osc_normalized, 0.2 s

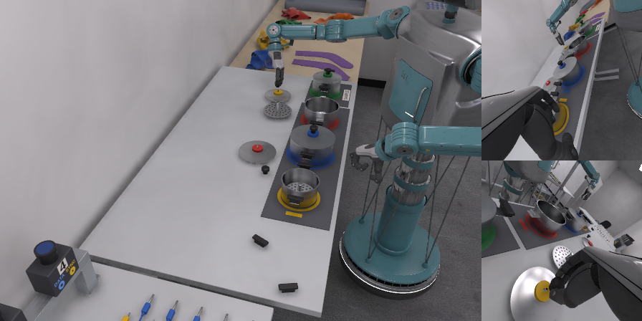R 440 -520 930, 0 0 -100, 18 98 0, 21, tips 15 30 125, 21 66 125, 4 66 125. L 440 297 1009, 0 0 -100, -35 94 0, 29, tips 16 -17 107, 16 -77 107, 6 -44 74. Base. Camera 1037 1154 1796, -19 -78 -60, -97 24 0

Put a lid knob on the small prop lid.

[-0.015, -0.003, -0.050, 0.000, 0.000, 0.000, 0.87, 0.006, 0.000, 0.000, 0.000, 0.000, 0.000, 0.005, -0.006, 0.001, 0.000, 0.000, 0.000, 0.000, 0.000, 0.000, 0.40, 0.000, 0.000, 0.000, 0.000, 0.000, 0.000, 0.000, 0.000, 0.000, 0.000, 0.000, 0.000]
